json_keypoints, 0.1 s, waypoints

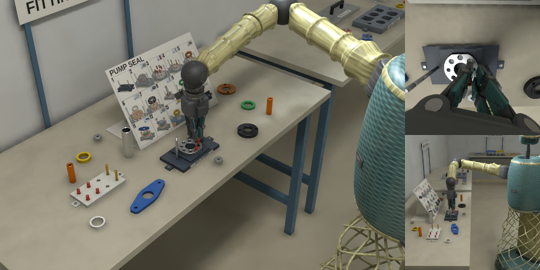R 672 -299 74, -1 1 -100, -84 -54 0, 10. Base. Camera 632 1157 1112, 1 -81 -58, -100 -1 0
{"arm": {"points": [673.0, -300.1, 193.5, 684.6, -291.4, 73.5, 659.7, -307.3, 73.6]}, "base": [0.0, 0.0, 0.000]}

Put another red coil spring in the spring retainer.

{"arm": {"points": [672.7, -299.0, 182.6, 683.8, -290.7, 62.5, 659.9, -305.9, 62.6]}, "base": [0.3, 0.0, 0.001]}
